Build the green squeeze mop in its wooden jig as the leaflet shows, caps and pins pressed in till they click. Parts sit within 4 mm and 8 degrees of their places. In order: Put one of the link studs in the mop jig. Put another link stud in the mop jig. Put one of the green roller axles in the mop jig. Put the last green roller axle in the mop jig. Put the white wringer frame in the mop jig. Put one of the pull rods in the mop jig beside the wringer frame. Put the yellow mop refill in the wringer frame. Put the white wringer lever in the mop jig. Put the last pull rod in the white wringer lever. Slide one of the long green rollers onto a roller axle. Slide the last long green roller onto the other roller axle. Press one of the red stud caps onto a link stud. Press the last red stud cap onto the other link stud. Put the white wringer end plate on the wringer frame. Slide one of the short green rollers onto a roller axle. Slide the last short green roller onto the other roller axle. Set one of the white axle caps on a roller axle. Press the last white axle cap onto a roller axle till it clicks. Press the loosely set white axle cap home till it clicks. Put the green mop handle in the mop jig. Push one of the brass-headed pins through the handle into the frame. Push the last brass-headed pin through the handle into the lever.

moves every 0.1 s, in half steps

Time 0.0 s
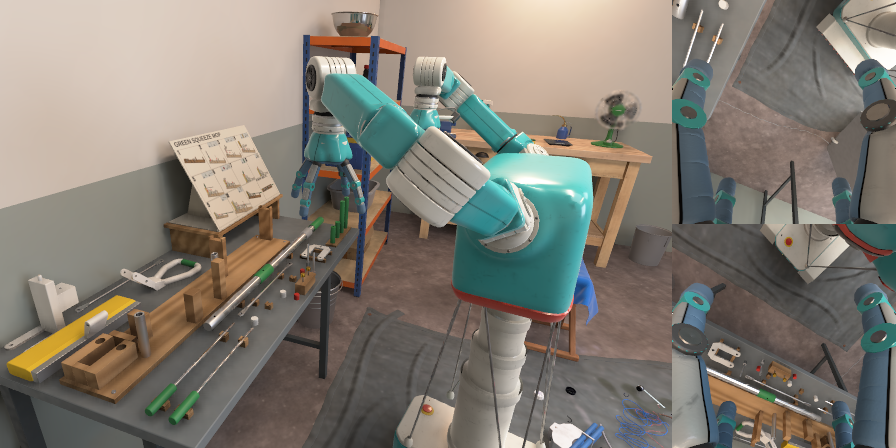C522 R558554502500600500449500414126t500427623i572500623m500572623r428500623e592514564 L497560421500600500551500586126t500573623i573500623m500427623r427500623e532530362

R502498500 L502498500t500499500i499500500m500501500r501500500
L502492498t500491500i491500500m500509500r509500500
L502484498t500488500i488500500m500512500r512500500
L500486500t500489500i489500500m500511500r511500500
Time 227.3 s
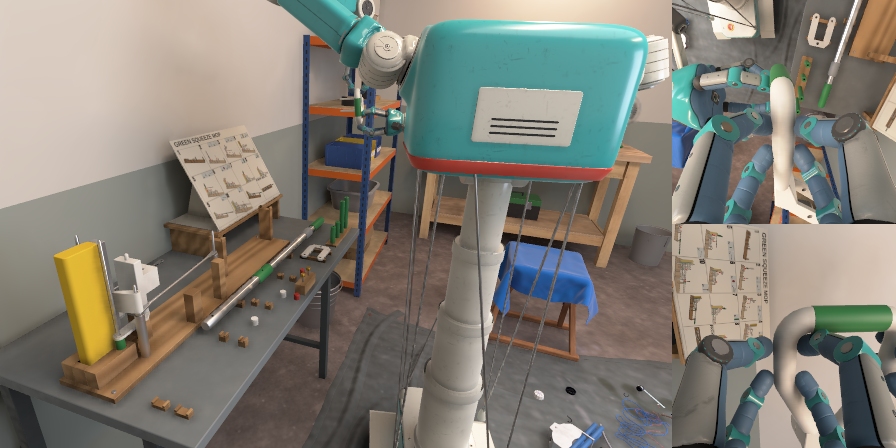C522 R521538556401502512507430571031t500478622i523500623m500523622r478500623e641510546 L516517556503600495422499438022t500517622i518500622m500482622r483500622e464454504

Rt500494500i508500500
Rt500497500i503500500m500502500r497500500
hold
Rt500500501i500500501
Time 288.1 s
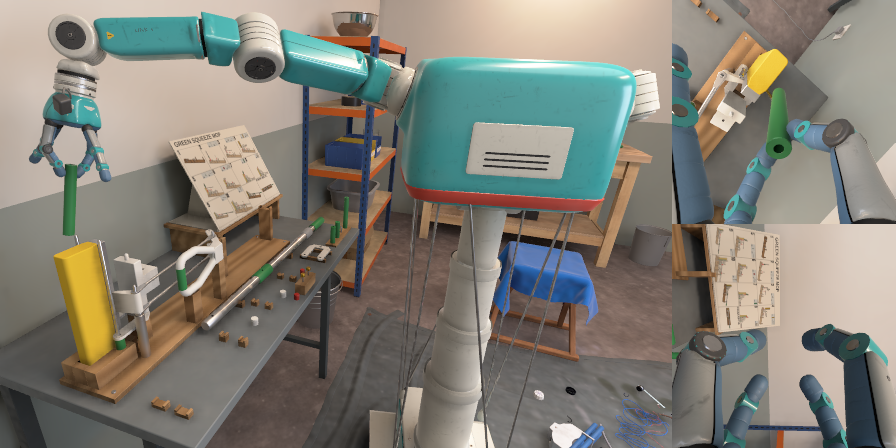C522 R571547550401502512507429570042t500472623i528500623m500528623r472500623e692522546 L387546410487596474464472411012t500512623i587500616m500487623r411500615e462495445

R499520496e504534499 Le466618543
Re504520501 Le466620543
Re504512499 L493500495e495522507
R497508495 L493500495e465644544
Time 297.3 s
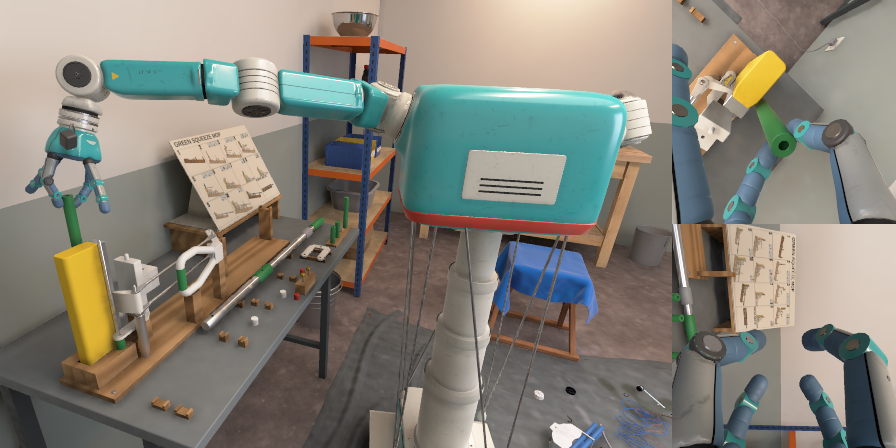C522 R571566550401502512507429570042t500472623i528500623m500528623r472500623e693543545 L384561409486593467470464412012t500512623i587500616m500487623r411500615e460514448

R497542495e502556498 L493546495e499542504
R499540496e502552498 L492542497e499542506
R499538496e502550498 L495540495e497542506
R499540496e502552498 L495544495e499546506
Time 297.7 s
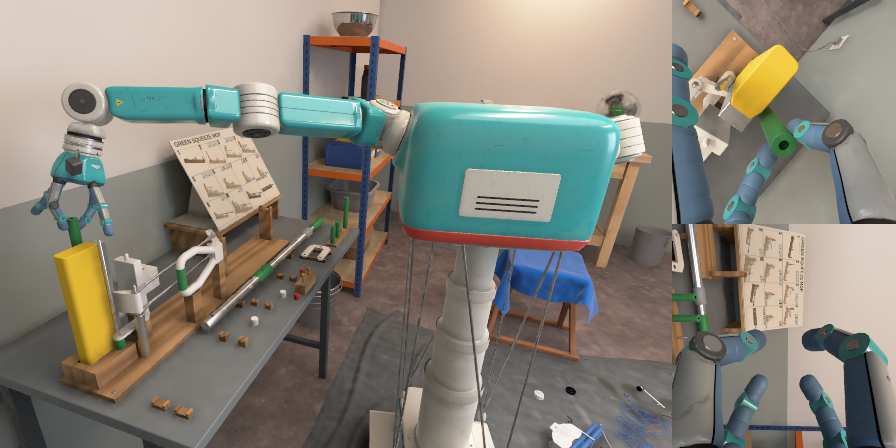C522 R571576550401502512507429570042t500472623i528500623m500528623r472500623e693553545 L384571409486593467470464412012t500512623i587500616m500487623r411500615e460525449

R499540496e502552498 L493544495e497548506
R499536496e502546500 L493538495e497544508
R499524496e501532504 L493526495e493538517
Re502518502 Le493522515
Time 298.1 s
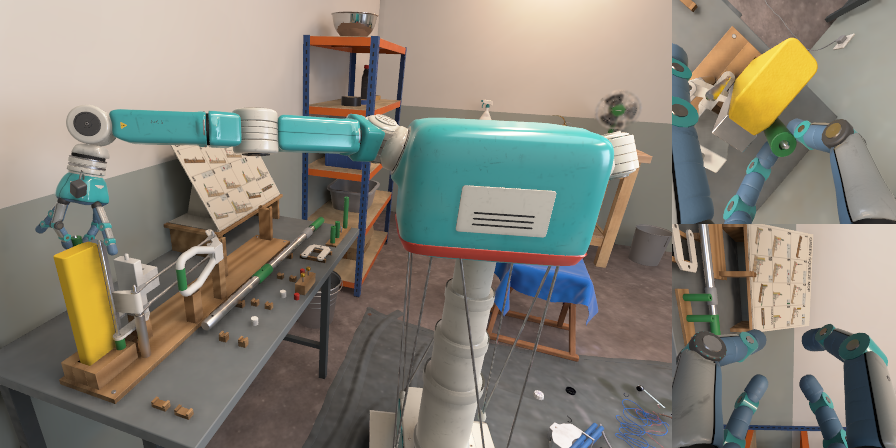C522 R571585550401502512507429570042t500472623i528500623m500528623r472500623e692561546 L384579409486593467470464412012t500512623i587500616m500487623r411500615e459535451

L492502497
hold
hold
hold
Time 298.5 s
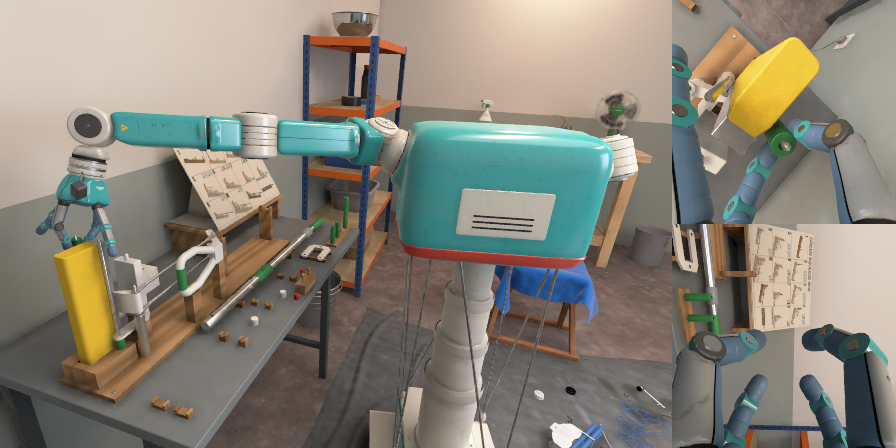C522 R571585550401502512507429570042t500472623i528500623m500528623r472500623e692561547 L384580409486593467470464412012t500512623i587500616m500487623r411500615e458536452

hold
hold
R499498496
R499500496 L493502495
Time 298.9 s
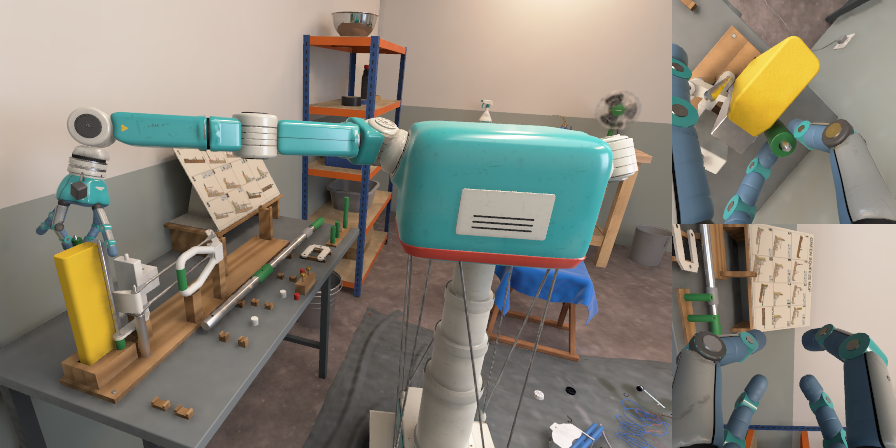C522 R571585550401502512507429570042t500472623i528500623m500528623r472500623e692561547 L384580409486593467470464412012t500512623i587500616m500487623r411500615e458536452

R499500496 L493504495
R497502495e502514498 L493504495e497508508
R496504497e502516498 L493504495e496510509
R498504498e502516498 L493504495e497508506
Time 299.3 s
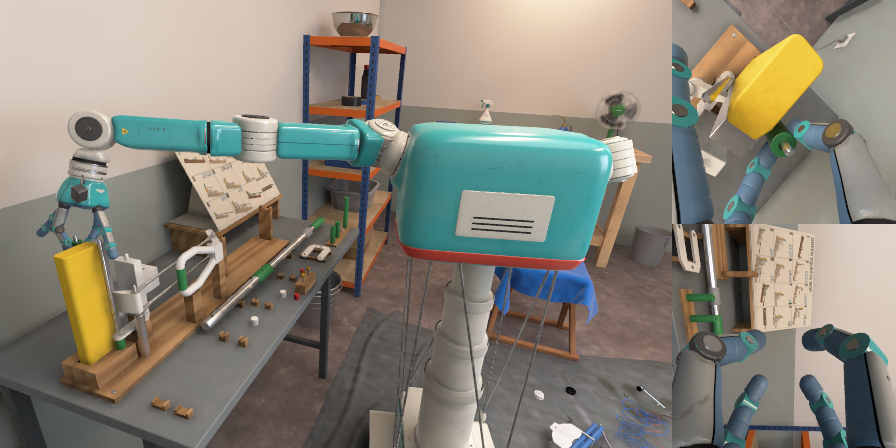C522 R571586550401502512507429570042t500472623i528500623m500528623r472500623e692562547 L384581409486593468470465412012t500512623i587500616m500487623r411500615e458538452

R499502496e505516497 L495504495e498506502
R499504496e504516499 L495508495e498508502
R499504496e502516498 L493508495e497508506
R499506496e505518497 L493506495e497508508
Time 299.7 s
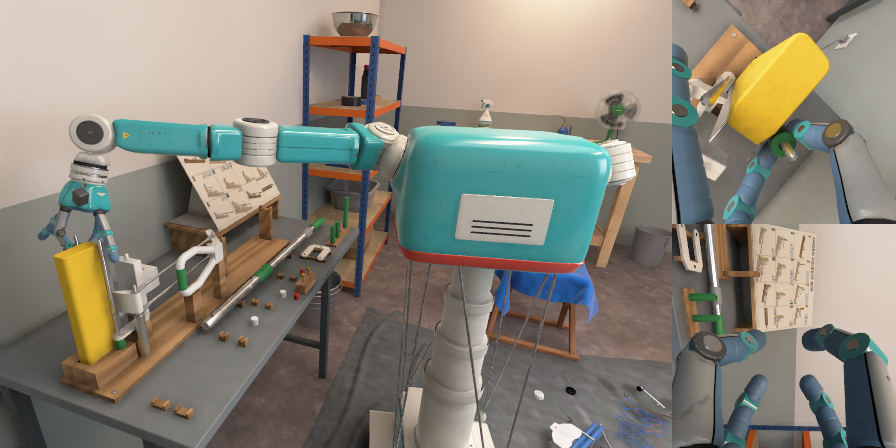C522 R571588550401502512507429570042t500472623i528500623m500528623r472500623e692564547 L384583409486593467470464412012t500512623i587500616m500487623r411500615e458540453

R499506496 L493508495e497508508
R499506496 L493508495e496508509
R499506496 L493508495e495506513
R499506496 L493510495e496508511
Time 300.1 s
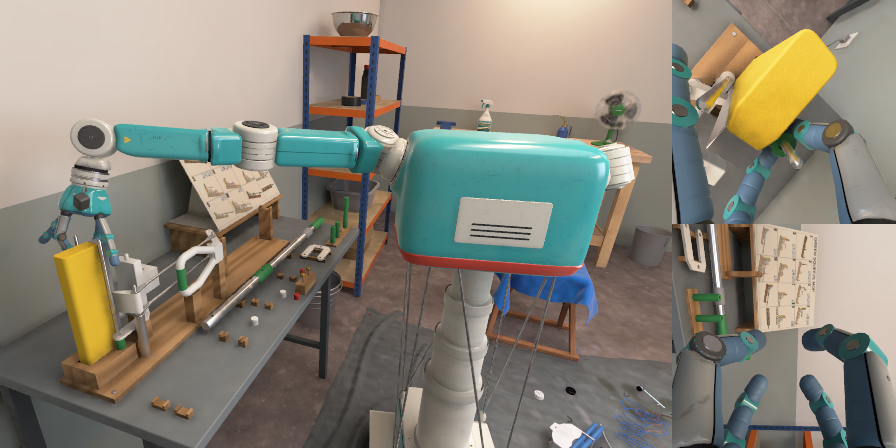C522 R571590550401502512507429570042t500472623i528500623m500528623r472500623e692566547 L385585409486593467470465412012t500512623i587500616m500487623r411500615e457542454

R499506496 L493508495e496508509
R499506496 L493508495e497508508
R498506498 L493508495e499508506
R498506498 L493506495e500508502
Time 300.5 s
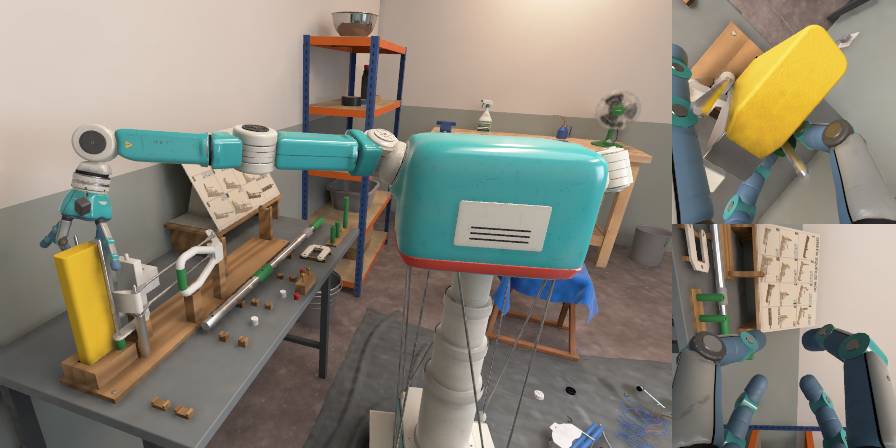C522 R571592550401502512507429570042t500472623i528500623m500528623r472500623e692568547 L385587409486593467470464412012t500512623i587500616m500487623r411500615e457544455

R499504496 L493506495e500508502
R499502496 L493506495e497508504
R497502495 L493504495e497508504
R497502495 L493504493e497508504
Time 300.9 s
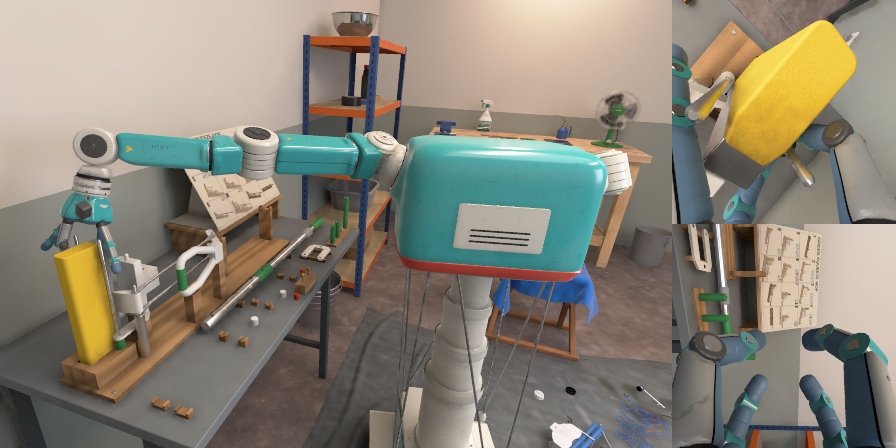C522 R571594550401502512507429570042t500472623i528500623m500528623r472500623e692570547 L385589409486593468470465412012t500512623i587500616m500487623r411500615e458546454

R499500496 L493504493e497508504
R499500496 L493502493498498500500e497506504
L493500493e497504506
Le497502506
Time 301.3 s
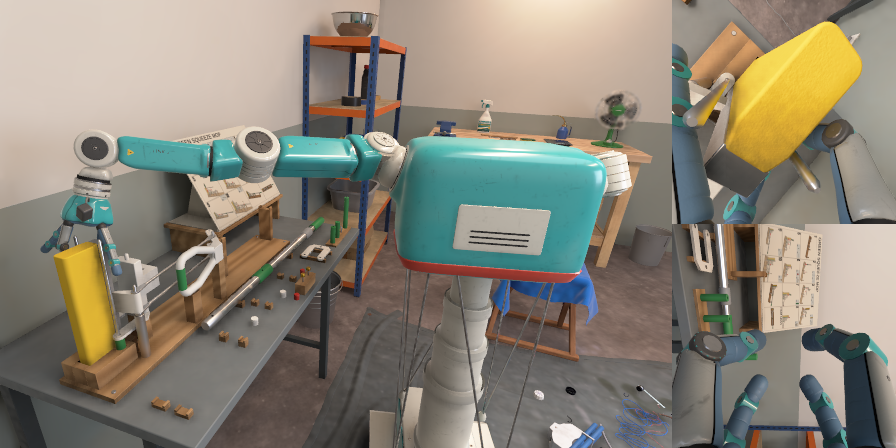C522 R571594550401502512507429570042t500472623i528500623m500528623r472500623e692571547 L385589409486593467470464412012t500512623i587500616m500487623r411500615e458547454

hold
hold
hold
L493500495502500500500t500498499m500502500r499500499e496492511
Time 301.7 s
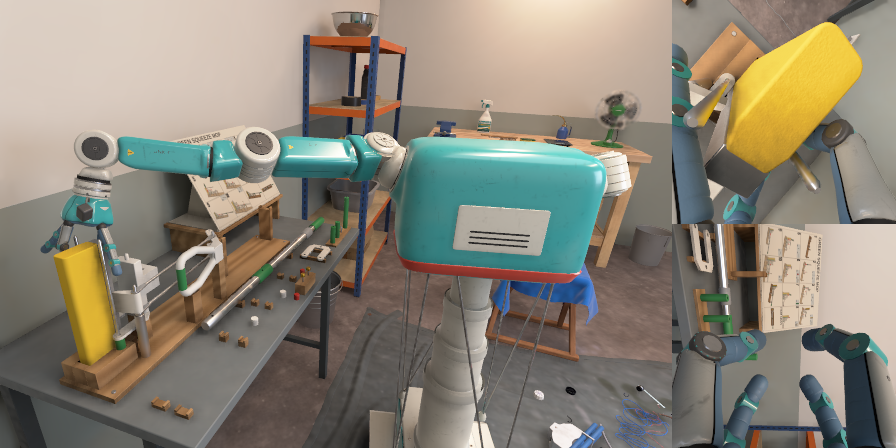C522 R571594550401502512507429570042t500472623i528500623m500528623r472500623e692571548 L385589409486593467470464412012t500512623i587500616m500487623r411500615e458547454

Lt500501500m500501500r499500500e496494509
L493498495t500502500m500498500
Lt500503500m500497500
Lt500503500m500496500r499500500
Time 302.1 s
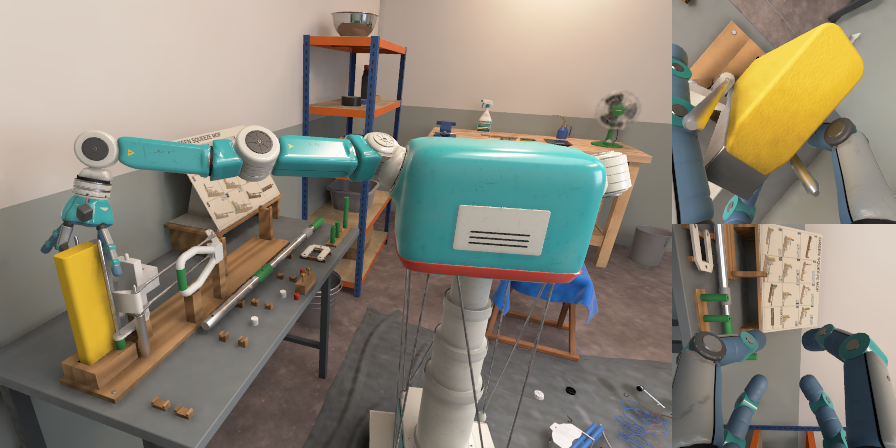C522 R571594550401502512507429570042t500472623i528500623m500528623r472500623e692571548 L385590409486593467470465411015t500515623i587500616m500486623r411500615e457546455

Lt500503500i501500500r501500501
Li504500497r497500498
Li506500495r496500496
Li504500497m500499500r496500496
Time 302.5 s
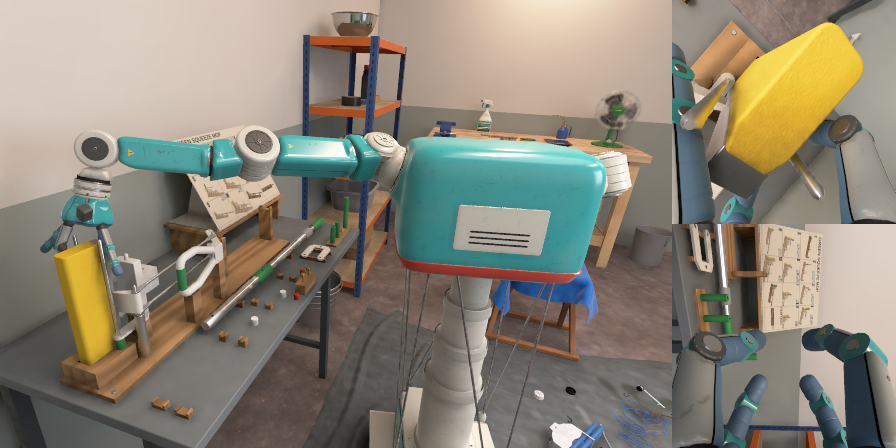C522 R571594550401502512507429570042t500472623i528500623m500528623r472500623e692571548 L385590409486593467470464411021t500517623i588500615m500483623r409500613e457546455

hold
Li504500497r498500498
Li503500497
Li503500497r496500497
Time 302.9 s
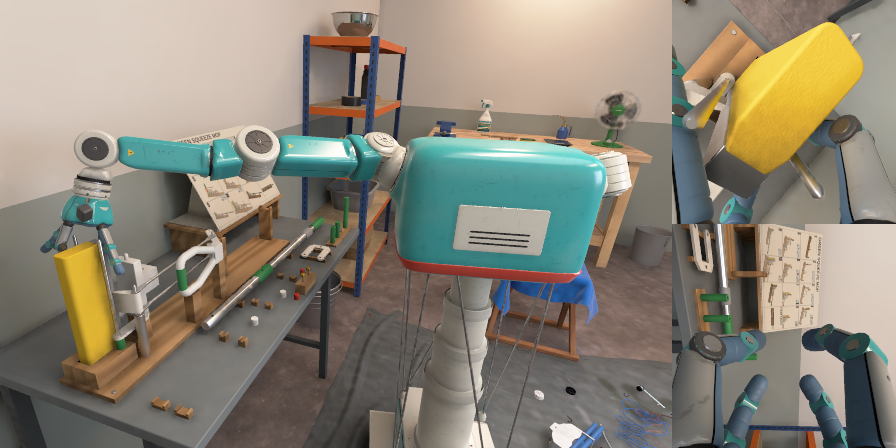C522 R571594550401502512507429570042t500472623i528500623m500528623r472500623e692571548 L385590409486593467470464411022t500517623i592500612m500482623r411500614e457546455

Li503500497
R498494498 L493496495r496500497
R498486498e503496496 L493490495i504500497r497500497e496486509
R499476496e503486494 L493480495r497500497e493468515
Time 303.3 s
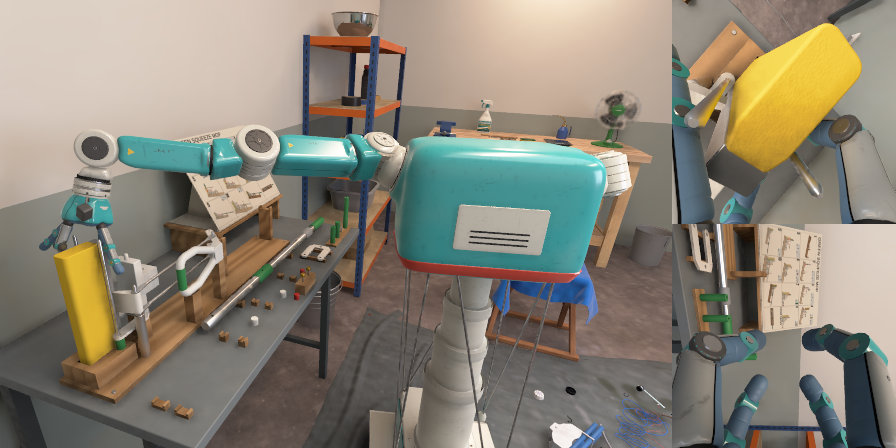C522 R571593550401502512507429570042t500472623i528500623m500528623r472500623e692569548 L385589409486594468470465411022t500517623i591500613m500482623r407500611e457545455

R499466496e503478492 L493468495r497500497e490450519
R499460496e503472492 L493460495i503500497r498500498e492440519
R499450496e503464492 L493454495i503500497e493440515
R499444496e505456495 L493446495r496500496e496442509
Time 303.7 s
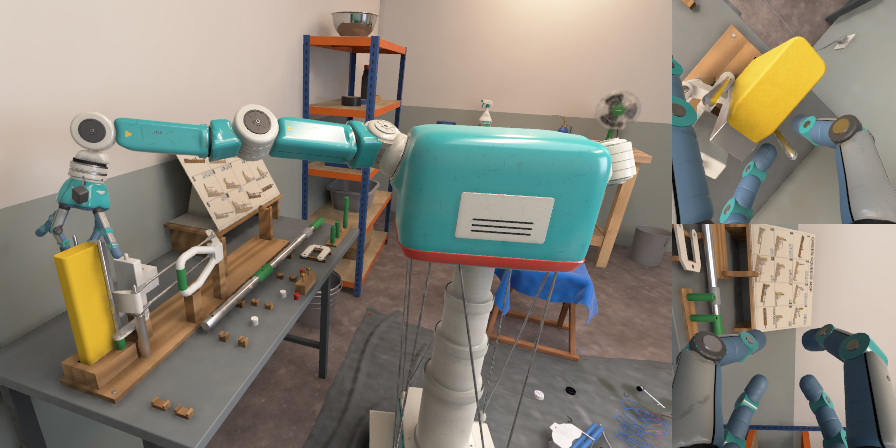C522 R571585550401502512507429570042t500472623i528500623m500528623r472500623e692561547 L385580409486594468470465411022t500517623i594500611m500482623r408500613e456534457

R499446496e505458495 L493448493e499446504
R499450496e503464494 L493452495e500448502
R499456496e503470494 L492458497e497450504
R499460496e503474494 L492462497e497454506
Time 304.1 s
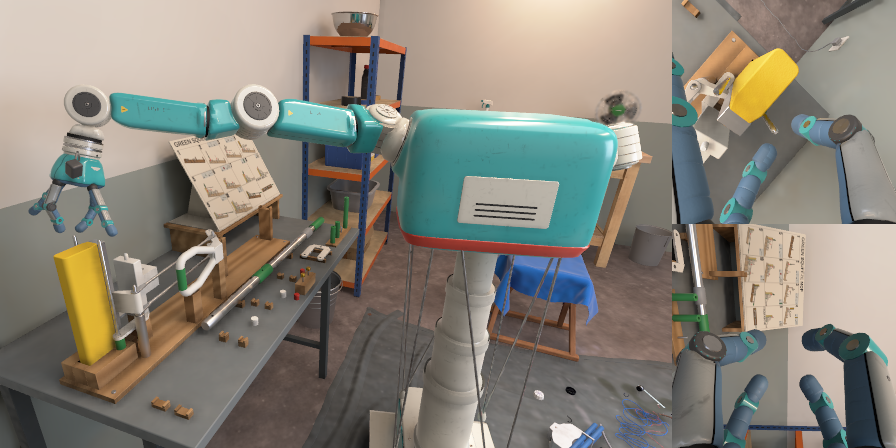C522 R571574550401502512507429570042t500472623i528500623m500528623r472500623e692551547 L385570409486594468470465411022t500517623i593500611m500482623r408500612e457524455

R499462496e503476494 L493464495e497456506
R499460496e503476494 L493464495e497458506
R497464495e503478494 L493466495e497458506
R497464495e503478494 L493464495e497458506
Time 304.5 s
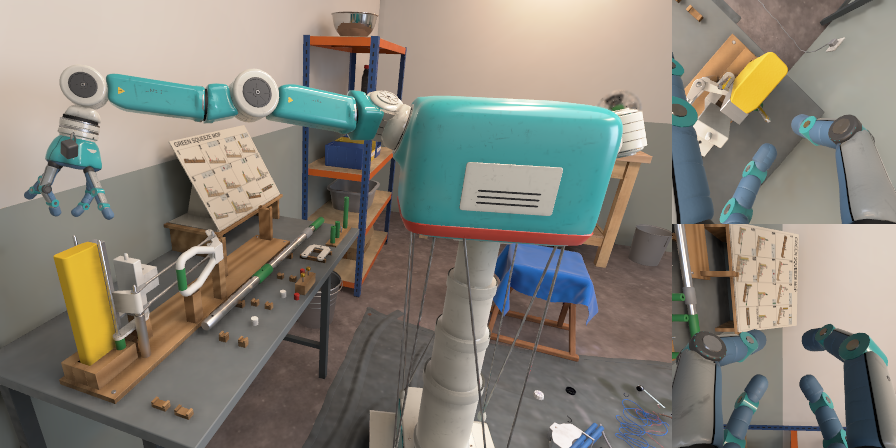C522 R571567550401502512507429570042t500472623i528500623m500528623r472500623e692543546 L384562409486594468470465411022t500517623i593500611m500482623r408500612e457516455

R499462496e503476494 L493464495e497460506
R499462496e505476495 L493466495e497460506
R499462496e503476494 L493468495e497462506
R497466495e503480494 L493468495e497460508
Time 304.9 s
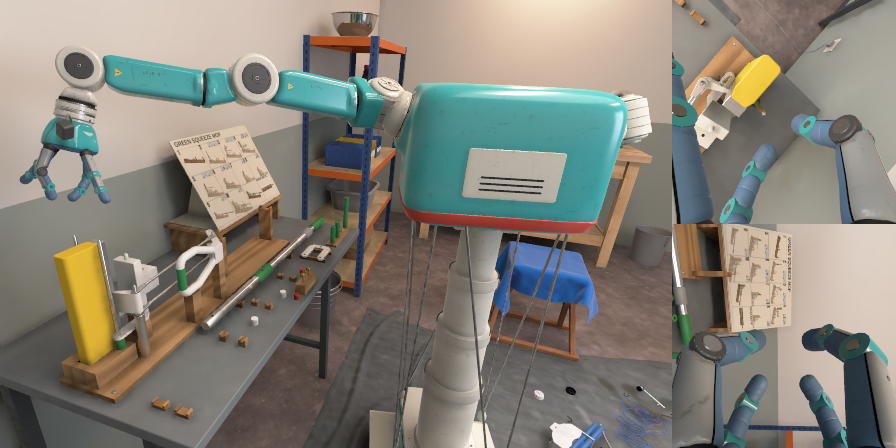C522 R571559550401502512507429570042t500472623i528500623m500528623r472500623e692536546 L384555409486594468470465411022t500517623i593500611m500482623r408500612e457508454

R499466496e503480494 L493468495e497460508
R499464496e503478494 L493466495e497462508
R499462496e503476494 L493466495e497462508
R497464495e503478494 L493468493e497460508
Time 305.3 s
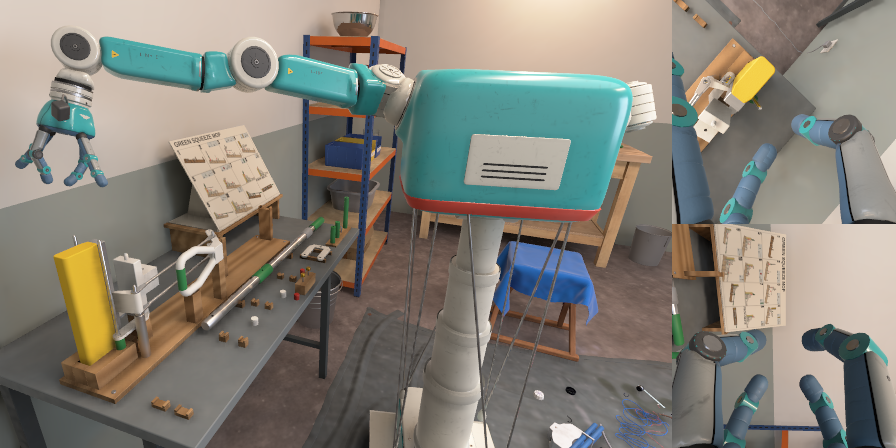C522 R571552550401502512507429570042t500472623i528500623m500528623r472500623e693529546 L384548409486594468470465411022t500517623i593500611m500482623r408500612e457501454

R497464495e503478494 L493468493e497458508
R499462496e503476494 L493464495e497458508
R499462496e505476495 L492464497e497458508
R499464496e505478495 L493466495e497460508
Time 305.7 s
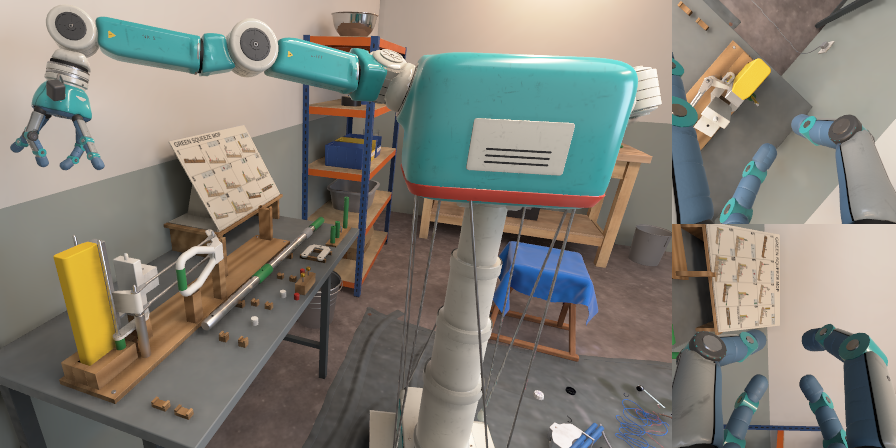C522 R571545550401502512507429570042t500472623i528500623m500528623r472500623e692521545 L384541409486594468470465411022t500517623i593500611m500482623r408500612e457494454

R499462496e503478494 L493466495e497462508
R499466496e503480494 L493470495e497462508
R497474493e503488494 L493478495502500500500e496462509
R497486493e503500492 L493488495e496470509
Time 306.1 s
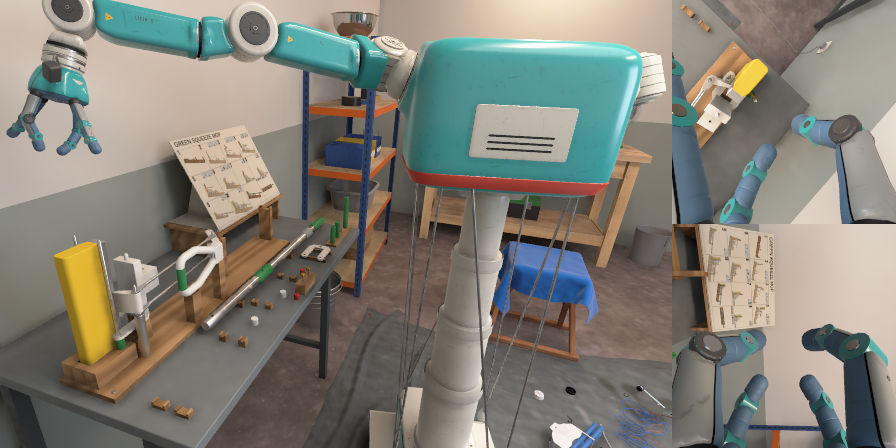C522 R571539550401502512507429570042t500472623i528500623m500528623r472500623e693515545 L384535409486594468470465411022t500517623i593500611m500482623r408500612e457487454

Re503508492 Le496482509
hold
hold
hold
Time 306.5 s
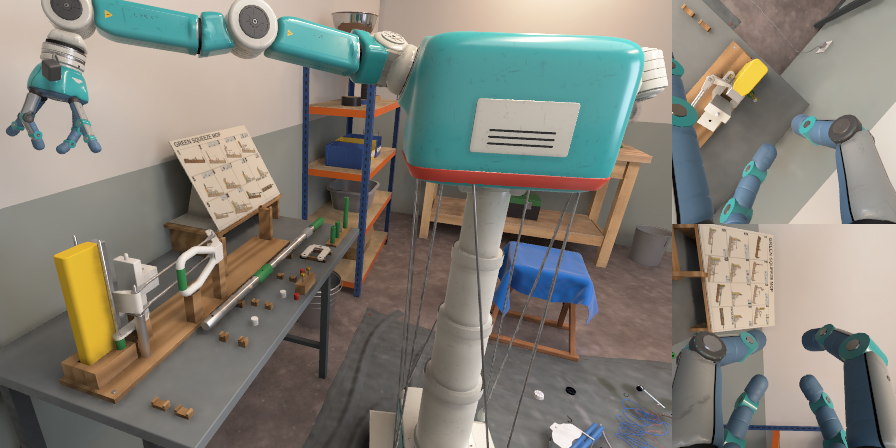C522 R571539550401502512507429570042t500472623i528500623m500528623r472500623e693515545 L384535408486594468470465411022t500517623i593500611m500482623r408500612e457486454

hold
L493494495
L491490492500498500500
L490482490499498504500
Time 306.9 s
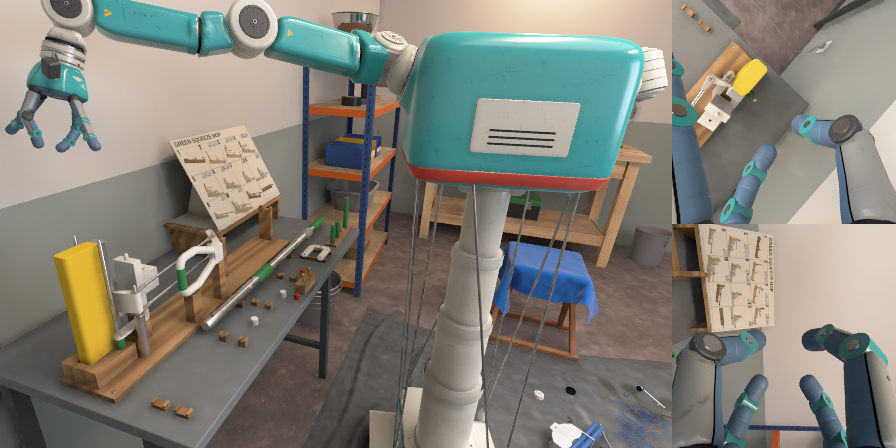C522 R571539550401502512507429570042t500472623i528500623m500528623r472500623e693515545 L384533408486594468471465411022t500517623i593500611m500482623r408500612e457487454

L486472485499496508500
L482458487496496509500
L480450488496496509500
L477444490496496511500
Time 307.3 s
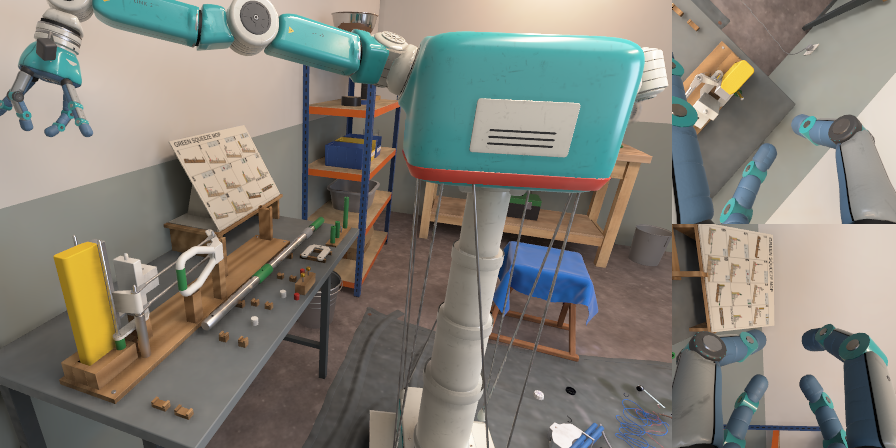C522 R571538550401502512507429570042t500472623i528500623m500528623r472500623e693515545 L382526407480592465476461411022t500517623i593500611m500482623r408500612e457484454

L474440495497498514500
L475438504497500514500
L475440512496502509500e499484514
L474446522497504508500e500488510
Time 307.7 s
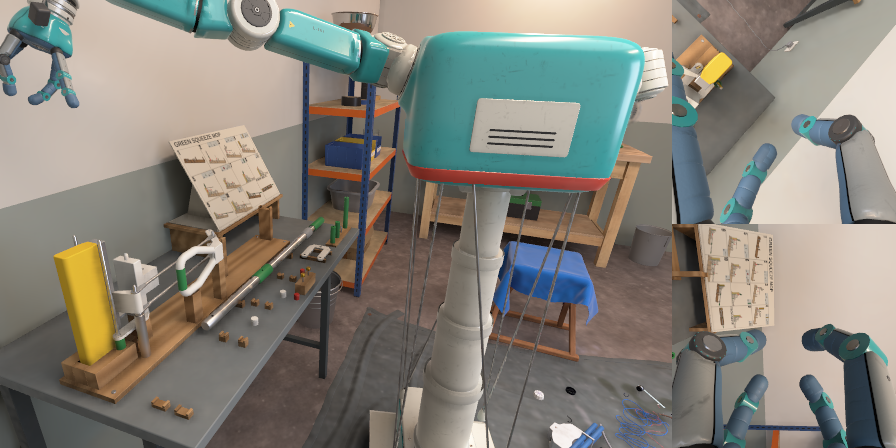C522 R571538550401502512507429570042t500472623i528500623m500528623r472500623e693515545 L378513409472589463480457412022t500517623i593500611m500482623r408500612e457481454

L475456528499506506500e501490504
L479468535500508502500e500490498
L486482540503508496500e504492499
L495498540503506492500e501492496
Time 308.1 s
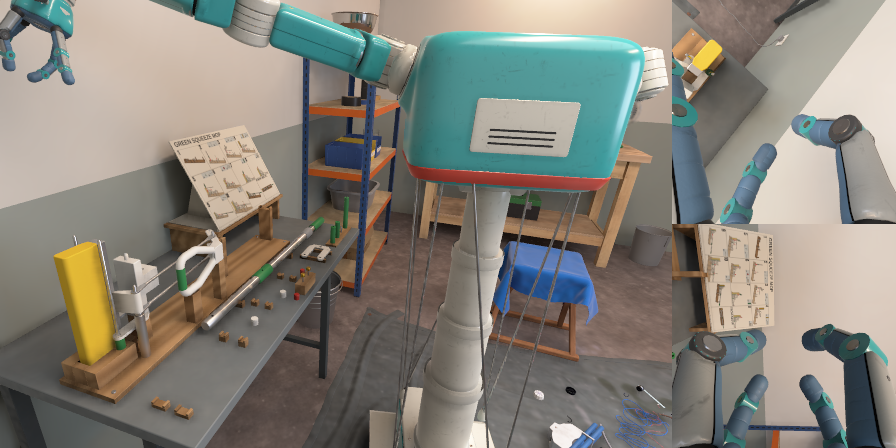C522 R571538550401502512507429570042t500472623i528500623m500528623r472500623e693515545 L376506416469587463477455414022t500517623i593500611m500482623r408500612e458479454

L500508535504504489500e502496498
L505518525505502487500e505492495
L509522520506502487500e505490493
R499496496 L516524513506500487500e504492491
